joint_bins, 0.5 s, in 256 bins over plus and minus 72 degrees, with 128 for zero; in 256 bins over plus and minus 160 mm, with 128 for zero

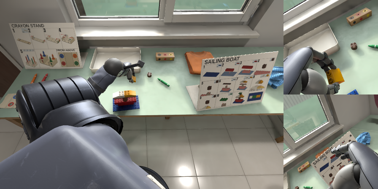R joints 47 26 -18 126 -124 83 -102, 500 -46 1236, 4 85 -53, 100 -2 3, 96, tips 15 -12 123, 21 106 124, 4 106 125, -13 107 122, -28 104 102. L joints -22 30 27 128 18 -79 53, 384 461 914, 19 -12 -97, -63 -78 -3, 26, tips 15 -28 124, 24 -68 125, 6 -69 125, -10 -43 56, -22 -42 51. Torso joints 754. Base. Head 49 54. Camera 98 54 1455, 38 44 -81, 75 -66 0

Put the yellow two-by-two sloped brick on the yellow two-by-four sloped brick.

128 128 128 128 128 128 128 255 128 128 128 128 128 128 128 128 128 128 128 128 128 128 128 111 114 129 138 117 134 134 29 128 128 128 128 128 128 128 128 128 128 128 128 128 128 128 128 128 128 128 128 128
